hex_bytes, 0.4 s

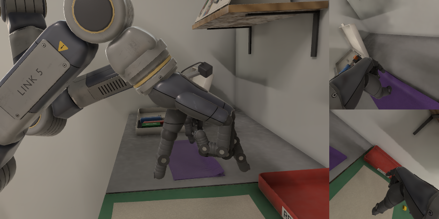R 44 162 348, 0 100 0, 100 -1 7, 72, tips 15 -12 123, 15 106 124, 6 44 74, -10 40 66, -21 39 60. L 73 228 695, 14 99 -7, -44 0 -90, 28, tips 15 -17 124, 15 -76 125, 6 -43 74, -10 -40 66, -22 -39 59. Base. Camera 274, -1 22 98, 100 5 0

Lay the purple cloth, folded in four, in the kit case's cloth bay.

8008008008008008003FE8008008008008008008008008008008008008008008007BB93E7E78A682F446B4F800800800800800800800800800800800800800800800800800800
